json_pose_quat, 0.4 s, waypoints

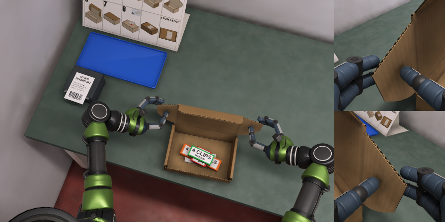R 570 -169 1035, 69 61 -38, 71 -67 22, 24, tips 0 -21 145, 12 21 146, -12 20 146. L 573 153 1035, 68 -63 -38, -73 -65 -23, 24, tips 0 21 145, 12 -20 146, -12 -20 146. Base. Camera 127 52 2218, 35 7 -94, 19 -98 0
{"right": {"position": [0.570, -0.169, 1.035], "rotation": [0.133, -0.734, -0.387, -0.542], "gripper": 0.024, "thumb": [0.000, -0.021, 0.145], "index": [0.012, 0.021, 0.146], "middle": [-0.012, 0.020, 0.146]}, "left": {"position": [0.573, 0.153, 1.035], "rotation": [0.138, 0.729, -0.397, 0.541], "gripper": 0.024, "thumb": [0.000, 0.021, 0.145], "index": [0.012, -0.020, 0.146], "middle": [-0.012, -0.020, 0.146]}, "base": [0.000, 0.000, 0.000]}

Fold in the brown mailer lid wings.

{"right": {"position": [0.569, -0.170, 1.035], "rotation": [0.132, -0.734, -0.387, -0.542], "gripper": 0.013, "thumb": [0.000, -0.015, 0.145], "index": [0.012, 0.016, 0.146], "middle": [-0.012, 0.014, 0.146]}, "left": {"position": [0.572, 0.153, 1.036], "rotation": [0.137, 0.729, -0.397, 0.541], "gripper": 0.013, "thumb": [0.000, 0.016, 0.146], "index": [0.012, -0.013, 0.147], "middle": [-0.012, -0.013, 0.146]}}
